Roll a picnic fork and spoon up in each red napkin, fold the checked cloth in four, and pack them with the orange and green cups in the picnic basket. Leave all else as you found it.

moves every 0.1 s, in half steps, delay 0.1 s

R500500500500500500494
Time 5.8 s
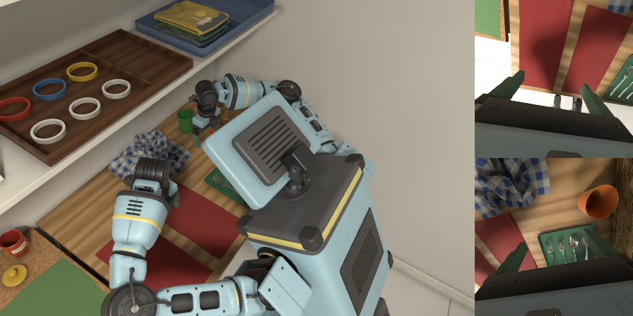C549 R484730477499600500556500583110e558688495 L457716374500600500557500582110e454682301

R513502500 L499502502502500501500
R534504501500500500486 L496502505505500507500
R553506503 L495504506507500511500
R562508502500500500490 L493504509509500512500
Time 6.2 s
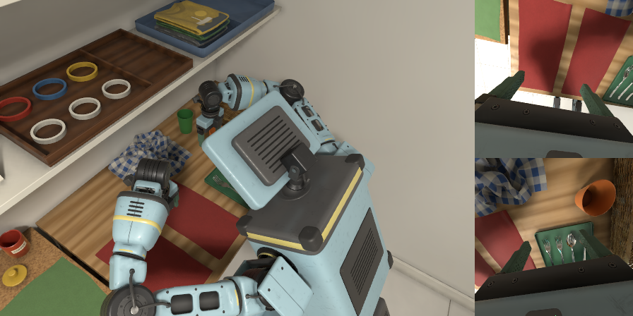C549 R489730477499600501556500583095e561689497 L456717375496600503557500582110e454682300

R566514501 L491506511510500513500
R568518500500500500490 L490508510509500515500
R571522500e563510524 L490508513510500516500
R572526498498500499488e567510522 L489506514512500517500
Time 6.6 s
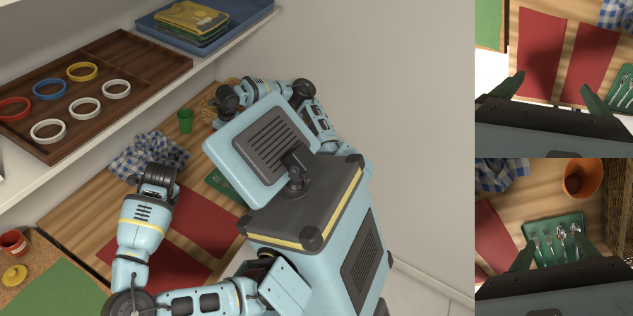C549 R503734477499600501556500583075e574691504 L454718377486599510557500582110e455683299

R572530495 L489508514512500517500e495518493
R569530496500500500489 L489508514514500518500e491528495
R563534494 L488508516514500521500e492524497
R562540492500500497491 L488508516514500521500e498514493
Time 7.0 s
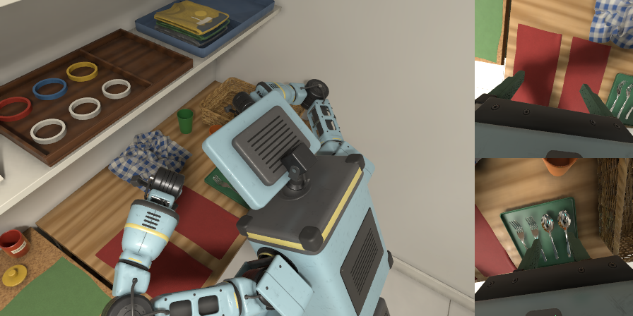C549 R519740477498600501556500583052e588694508 L451720380472594519556500583110e454687297

R557546492 L489508517514500521500e499510492
R550546491498502499493 L490508515515500520500e502506494
R542542492 L490508515512502517500
R536538493 L491506511510500516500
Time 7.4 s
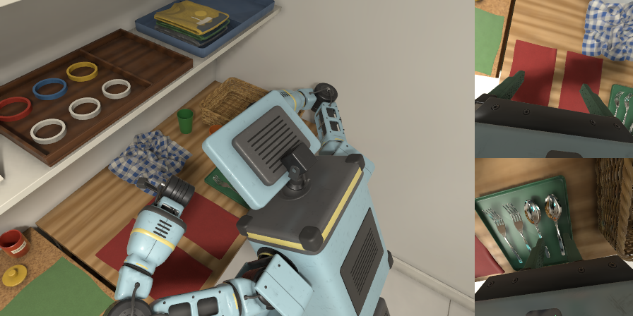C549 R531750475499600500557500582036e599699510 L449722384458586529556500583110e453689296

R524526496 L494504508507500511500
R510510497
hold
hold
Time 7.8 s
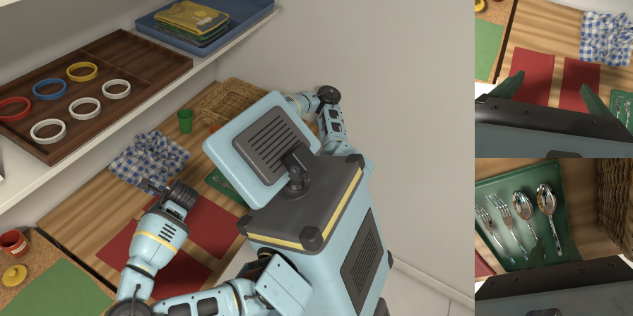C549 R535755474500600500557500582036e603702510 L448722385453582532557500582110e453690295

hold
R499508502
R496518502500500500497
R496526502
R495528503
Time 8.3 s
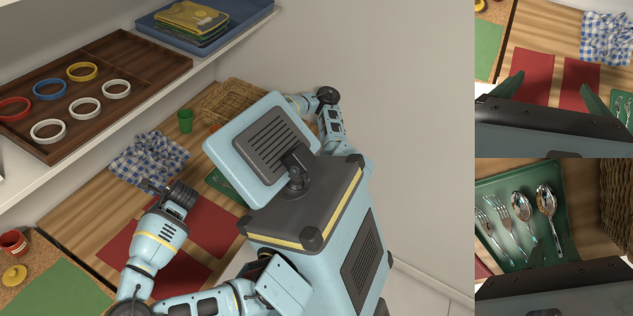C549 R535758474500600500557500582033e603703510 L448722385453582532557500582110e453690295

R495528503
R496528502500498500497
R496526502
R496522502
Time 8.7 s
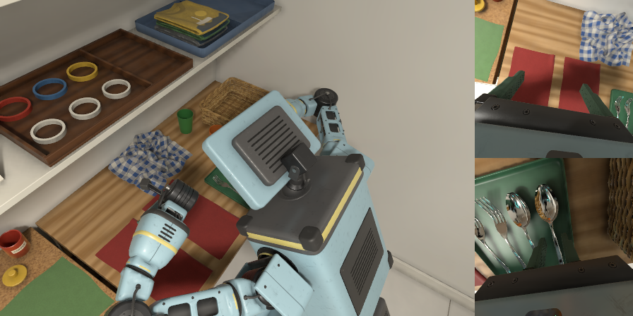C549 R534764475500600500556500583030e602706511 L448722385453582532557500582110e453690295

hold
R500504500
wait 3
R500502500
R500506500
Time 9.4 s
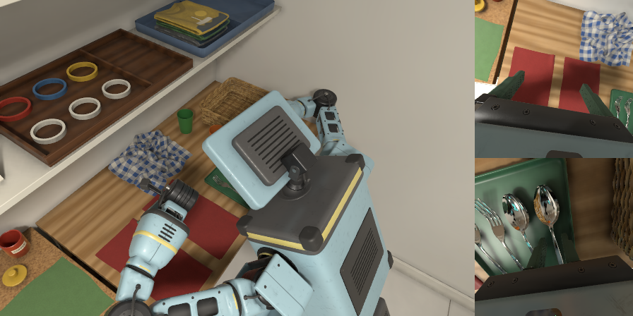C549 R533766475500600500556500583030e602707511 L448722385453582532557500582110e453690295

R500510500
R500510500
R501508498
R501508498
